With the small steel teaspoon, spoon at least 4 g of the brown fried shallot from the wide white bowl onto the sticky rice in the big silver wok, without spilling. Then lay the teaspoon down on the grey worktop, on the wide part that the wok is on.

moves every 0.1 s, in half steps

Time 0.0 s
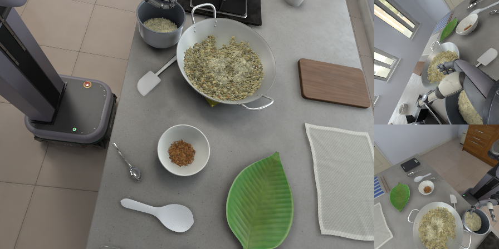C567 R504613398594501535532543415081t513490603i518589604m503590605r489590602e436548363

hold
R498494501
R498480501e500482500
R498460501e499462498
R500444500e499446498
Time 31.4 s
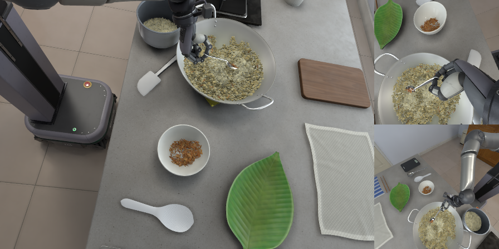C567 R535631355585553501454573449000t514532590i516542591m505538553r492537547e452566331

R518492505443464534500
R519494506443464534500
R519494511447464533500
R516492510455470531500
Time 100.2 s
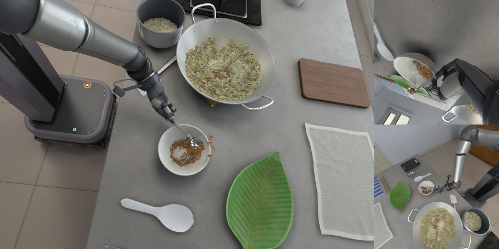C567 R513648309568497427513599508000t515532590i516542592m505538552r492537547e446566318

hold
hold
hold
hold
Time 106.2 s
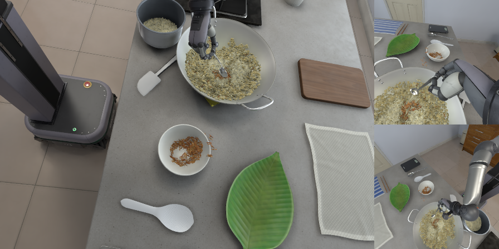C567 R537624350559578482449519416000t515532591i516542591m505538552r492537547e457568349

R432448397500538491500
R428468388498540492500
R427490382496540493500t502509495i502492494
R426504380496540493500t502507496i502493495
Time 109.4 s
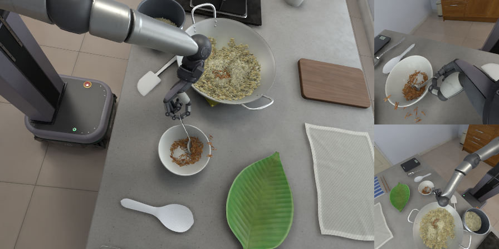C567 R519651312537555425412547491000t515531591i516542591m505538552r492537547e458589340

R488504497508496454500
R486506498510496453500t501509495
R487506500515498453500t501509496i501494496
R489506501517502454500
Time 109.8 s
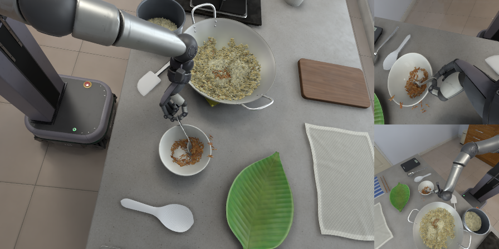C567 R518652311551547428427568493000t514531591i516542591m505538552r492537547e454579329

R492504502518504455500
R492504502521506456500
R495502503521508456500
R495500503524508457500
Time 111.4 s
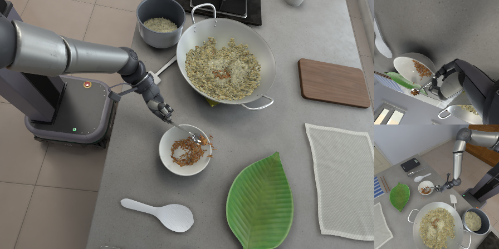C567 R512648309574496433513599509000t514532590i517542591m505538552r492537547e438574306

hold
hold
Rt503508496i501493496
hold
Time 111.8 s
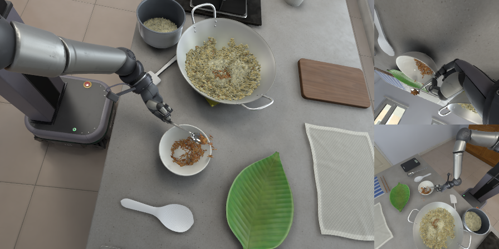C567 R512647309574494433515599507000t515532590i516542591m505538552r492537547e438574306

hold
hold
hold
hold
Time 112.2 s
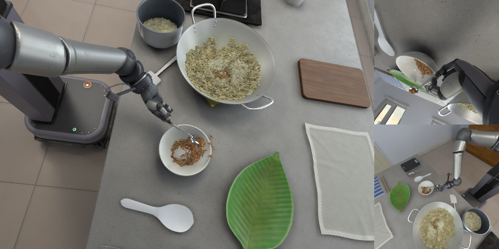C567 R512647309574494433515599507000t516532590i516542591m505538552r492537547e438574306

hold
hold
hold
hold
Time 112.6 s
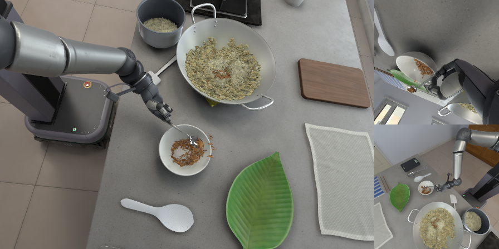C567 R512647309574494433515599507000t516532590i516542591m505538552r492537547e438574306

hold
hold
hold
hold
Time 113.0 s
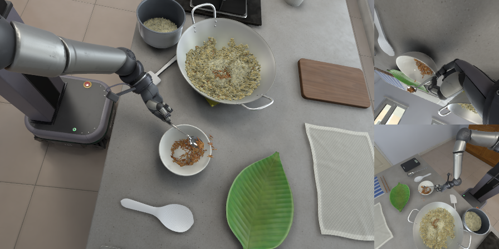C567 R512647309574494433515599507000t516532590i516542591m505538552r492537547e438574306

hold
hold
hold
hold
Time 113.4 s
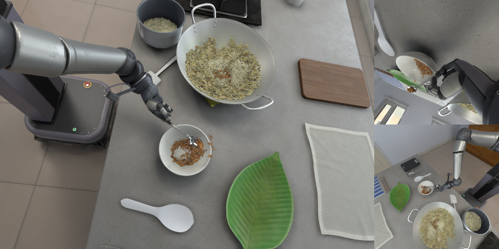C567 R512647309574494433515599507000t516532590i516542591m505538552r492537547e438574306

hold
hold
hold
Rt500507496
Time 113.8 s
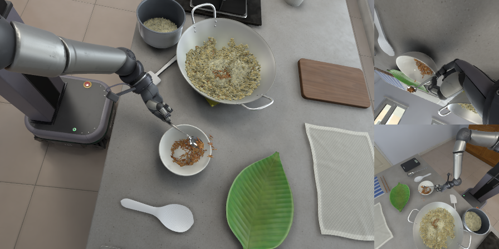C567 R512647309574494433515599507000t516532590i516542591m505538552r492537547e438574306

hold
hold
hold
hold
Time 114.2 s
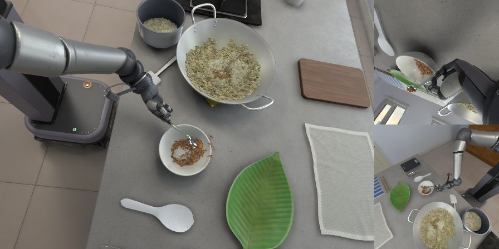C567 R512647309574494433515599507000t516532590i516542591m505538552r492537547e438574306

hold
hold
hold
hold
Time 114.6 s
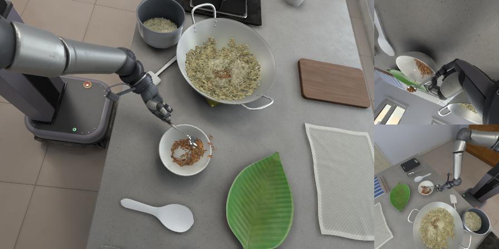C567 R512647309574494433515599507000t516532590i516542591m505538552r492537547e438574306

hold
hold
hold
hold
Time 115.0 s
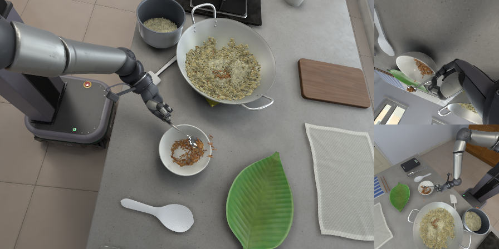C567 R512647309574494433515599507000t516532590i516542591m505538552r492537547e438574306

hold
hold
hold
hold
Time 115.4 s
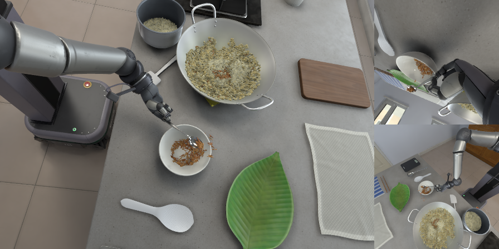C567 R512647309574494433515599507000t516532590i516542591m505538552r492537547e438574306

hold
hold
hold
hold
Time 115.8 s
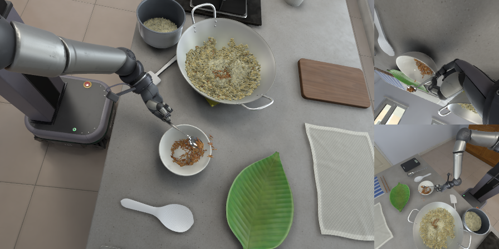C567 R512647309574494433515599507000t516532590i516542591m505538552r492537547e438574306

R503492514499496498500
R505482529499492498500
R509472547500488496500
R513464558500484496500
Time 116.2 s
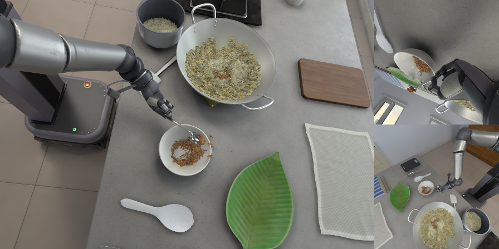C567 R513645312576493436515599508000t516532590i516542591m505538552r492537547e438573306

R515462566500482496500
R517460572501480497500
R518464578500478500500
R521466583497478504500
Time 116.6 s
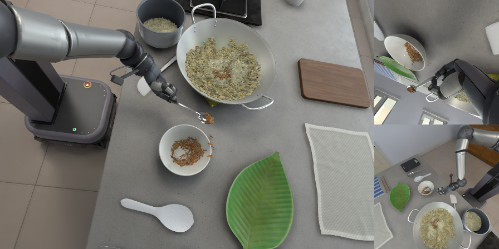C567 R516639323583492444516598510000t516532590i516542591m505538552r492537547e439570309

R521470588496476506500
R522470591495474509500
R523472593495474512500
R525472592494474514500
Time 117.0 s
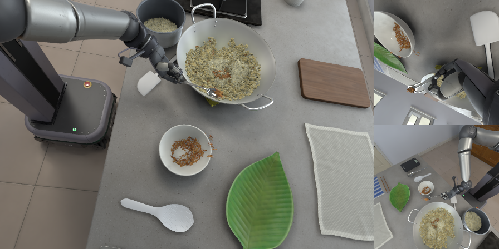C567 R519636336589494455511599510000t516532590i516542591m505538552r492537547e443566314

R524476586489476523500
R522480581484476535500
R522484572475478548500
R523488569467480556500
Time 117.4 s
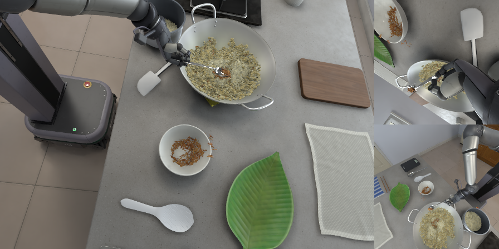C567 R523633350594505467496600503000t516533590i516542591m505538552r492537547e447561324

R525488566465480560500
R526490563461478561500t500508495i502491494
R524490544457474559500t499507496i501493495
R519492524455470553500
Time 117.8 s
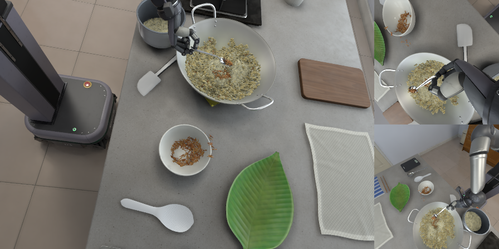C567 R528631361591532475462590477000t515533590i516542591m505538552r492537547e451558338

R514492506450466549500
R513492498449464545500t501507497
R514492497446462544500t502508496i501493496
R517492498446462544500t502510495i501491495
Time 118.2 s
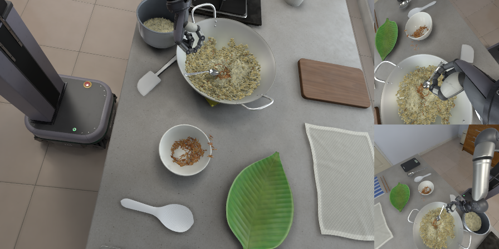C567 R531631361585549480449567446000t514534590i517541591m505538552r492537547e454561346

R519492502445462542500t502511494i501490493
R521494506447462542500t503513492i503489491
R519492506454468538500t503515491i503487490
R516490506462474532500t503514491i503488491
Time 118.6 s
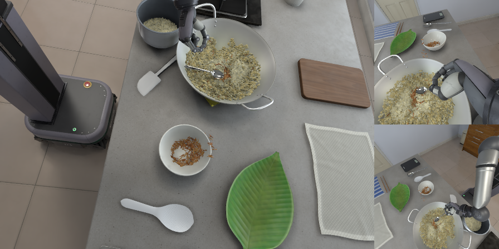C567 R534631362576562481451535421000t514534590i516541591m505538552r492537547e456565354

R510484502476482523500t502509495i502493495m500500498r500501498
R504478494486490516500t501503498i501498498
R487462469492504506500t501501499i501500499m500499500r499500500
R471446441496518500500m500499503r500499502
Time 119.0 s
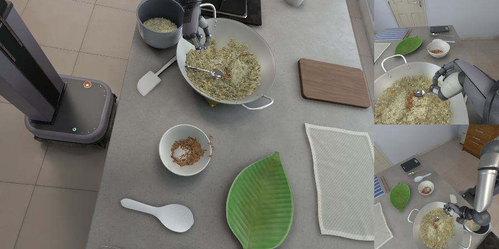C567 R535628361570568478453520414000t514534590i517542591m506538551r492537545e456566357

R453436414499530494500t501501499m500499504r500498504
R445438396500536491500m500499504
R441458384500538491500m500500503r500499503
R440480378498538492500m500500502
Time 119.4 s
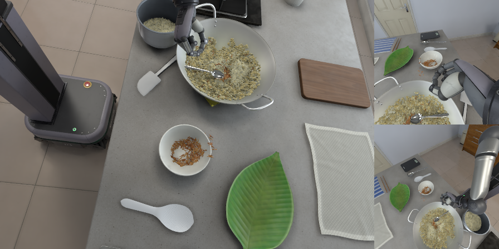C567 R527618345568565466440522423000t514533590i517542591m505537555r492535549e452557347

R440498373496538493500
R441508371495538494500m500500501
R444524376495536494500
R446544381496536495500
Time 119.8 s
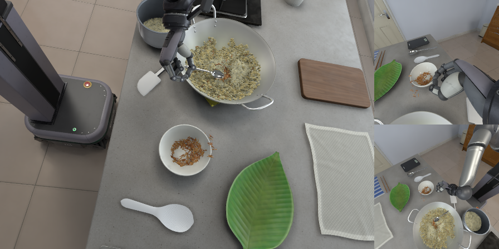C567 R519619326562563453428523435000t514533590i517542591m505537557r492535550e449554335

R453568390497534495500
R456584397496534495500
R463582411496530497500
R469570428496524497500
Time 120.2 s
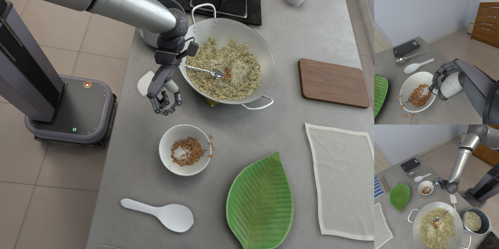C567 R511629307554560441417525450000t514533590i517542591m505537557r492535550e449561328

R480544454499516498500
hold
R495506494
hold
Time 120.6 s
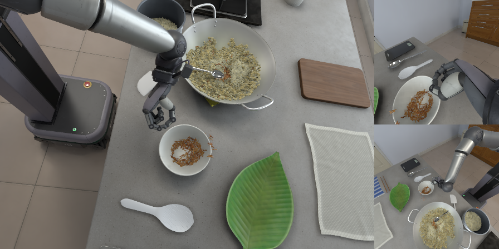C567 R508637299549559436413525457000t514533590i517542591m505537557r492535550e449565326

hold
hold
R494506501491492495500
R489514496482482491500
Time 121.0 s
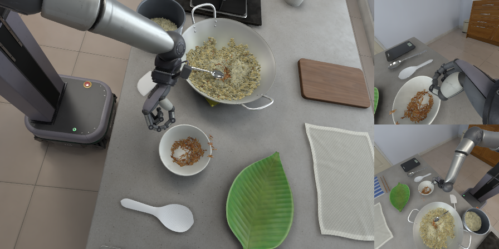C567 R508638299550557435414525455000t514533590i517542591m505537557r492535550e449565326

R485522492476472487500
R482528486472468485500
R480530483470466484500
R481532480468464485500
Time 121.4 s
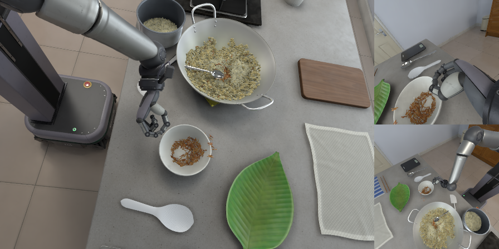C567 R506642296566542438426523437000t514533590i517542591m505537557r492535550e449564326

R482534477468464485500
R484534477471466485500
R486536480477474489500
R489536487487482491500
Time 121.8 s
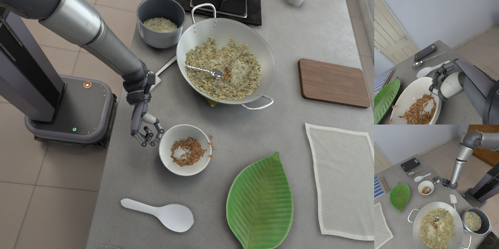C567 R504647293579528445439517422000t514533590i517542591m505537557r492535550e451568327

R499532498497492495500
R510528511506500495500
R522514523514502497500
R531504532521506501500
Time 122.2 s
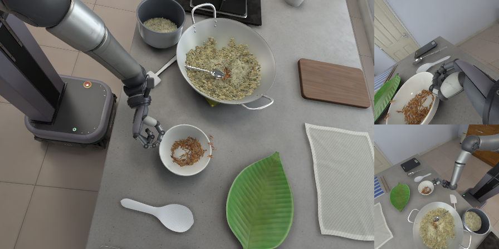C567 R506652294580528447441521422000t514533590i517542591m505537557r492535550e452572328

R531494536524512499500
R530490539526522498500
R526490540524532495500
R525492541522538491500t501502499
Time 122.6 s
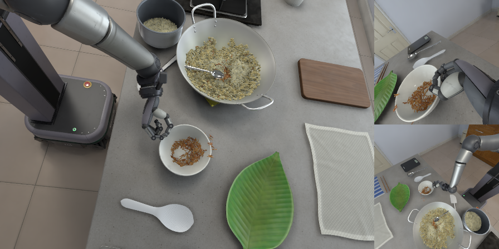C567 R511651300573534441432532434000t514533590i517542591m505537557r492535550e453572329

R521496539522542489500
R519498535518544487500
R518498533517544485500
R520500532514544484500
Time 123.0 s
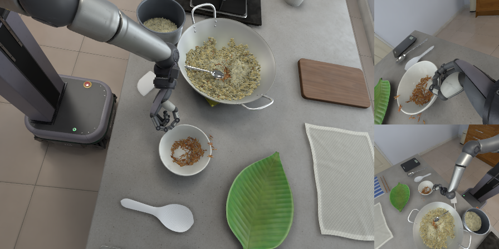C567 R514651304562536430423542453000t514533590i517542591m505537557r492535550e455576332

R519500531513544480500
R521500530512544479500
R520502528508544476500
R519502526509540473500
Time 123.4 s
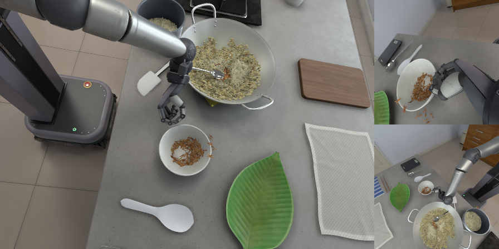C567 R517651309545535418419555479000t514533590i517542591m505537557r492535550e457584338

R512504521511530468500
R504502513513518463500
R496502506516510456500
R492500502518506455500
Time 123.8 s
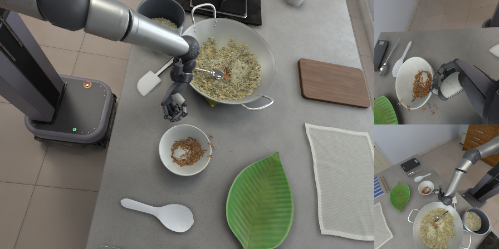C567 R518652311543532416431572492000t514533590i517542591m505537557r492535550e457584338

R492502502520506455500
R495502503521506456500
R495502504523508455500
R497500504524508457500
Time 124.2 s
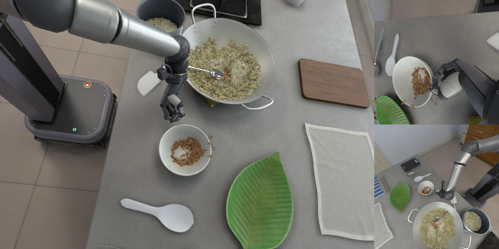C567 R518652311548531418451587504000t514533590i517542591m505537557r492535550e454577330

R495498503521510456500
R492496502518510455500
R487496502514510455500i499498499
R485494501509510455500
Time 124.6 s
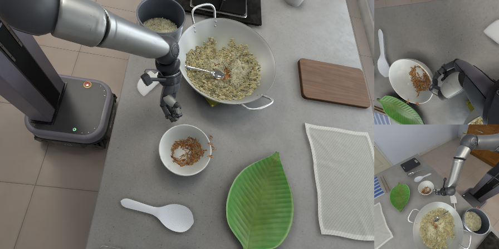C567 R517652311550527418474595515000t514533590i516542591m505537557r492535550e451573324

R482494500504506454500
R481494498500502453500
R483492497493498454500
R484488494490496456500
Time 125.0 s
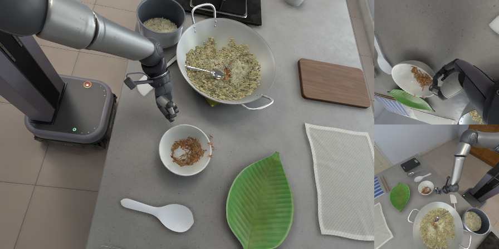C567 R514651310554513417499599515000t514533590i516542591m506537557r492535550e448569320

R484482494483494461500
R485478492482492467500e497492499
R489482496485494478500
R495488498
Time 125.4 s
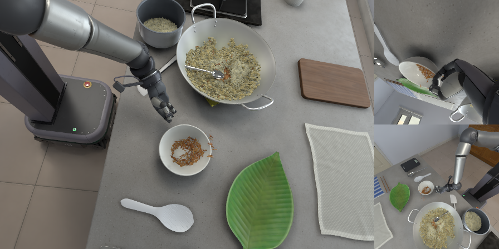C567 R512648309558496419516599507000t514533590i516542591m506537557r492535550e447568319

hold
hold
hold
Ri501499499
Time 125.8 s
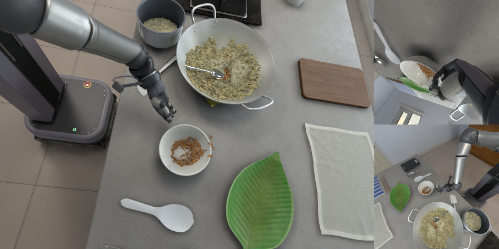C567 R512647308558495419517598506000t514533590i516542591m506537557r492535550e447568319

hold
hold
hold
R495476504t501501500i500499500r500500501
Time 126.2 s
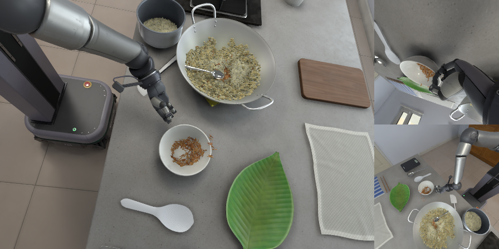C567 R512647309558495419516598506000t514533590i517543591m506537557r492535550e447568319

R493452508t500496501i499504501m500500502r500499502
R489418514t500489501i498513501m500499504r500499504
R486400518499498503500t500486501i498517501m500500505r500499504
R491408522494492510500t500488501i498513500
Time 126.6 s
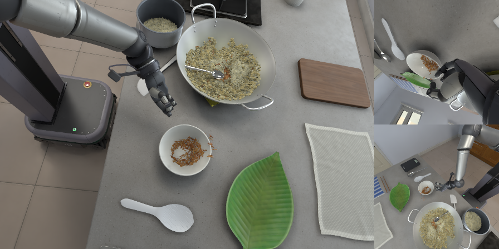C567 R511637310559495419516599506008t514525591i515553592m506536560r492534554e443561318

R499434525490484516500t500494500
R508464530485476523500
R515486531483470528500
R518496531480468532500
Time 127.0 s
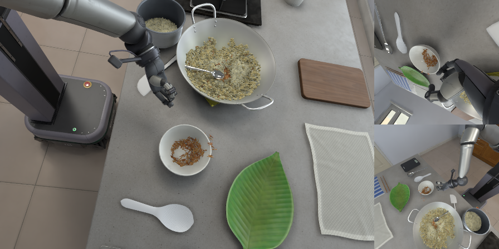C567 R512629314568497427505600500017t514519591i514560592m505537562r492534555e441555319

R518502531481468534500
R518502531479468535500
R518502531481466534500
R518502531481466534500
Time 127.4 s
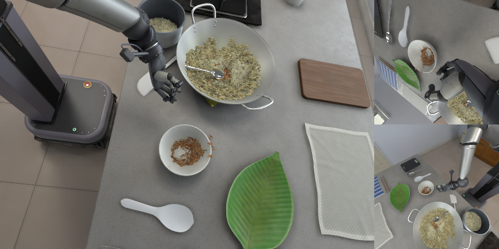C567 R516630320581505442485598487017t514519591i514560592m505537562r492534555e442553323

R518502531481466534500
R518502531481466534500
R516504532479466535500
R518502531481466534500
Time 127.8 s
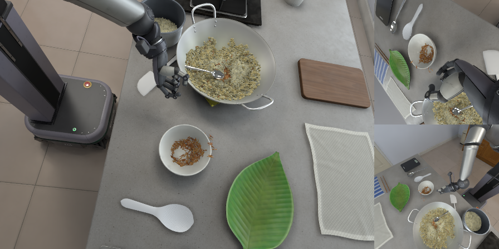C567 R519631325589516457470591472017t514519591i514560592m505537562r492534555e443552327

R518502531481466534500
R518502531482466536500
R518502531479466535500
R518504531479466535500
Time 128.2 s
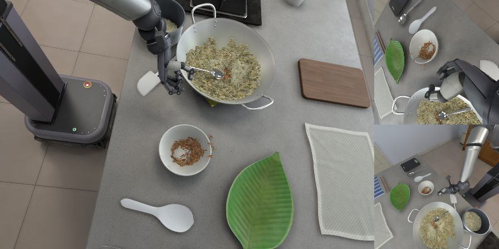C567 R522632330591528470461582458017t514519591i514560592m505537562r492534555e445551331

R518502531481466534500
R518502531481468534500
R518502531481466534500
R517502530479466535500
